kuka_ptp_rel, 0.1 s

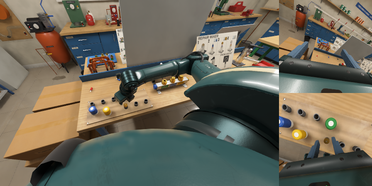R joints 67 50 -85 126 -126 80 66, 406 -156 77, 32 6 -95, 20 -98 0, 40. L joints 69 45 -8 137 67 -96 -127, 406 194 509, 88 -42 -23, -36 -90 25, 110. Torso joints 483. Base. Head -35 50. Camera 93 -44 519, 53 -37 -76, -58 -82 0

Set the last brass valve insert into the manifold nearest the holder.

R: PTP_REL {A1 -0.08, A2 -0.05, A3 -0.05, A4 -0.13, A5 -0.11, A6 -0.09, A7 -0.03}
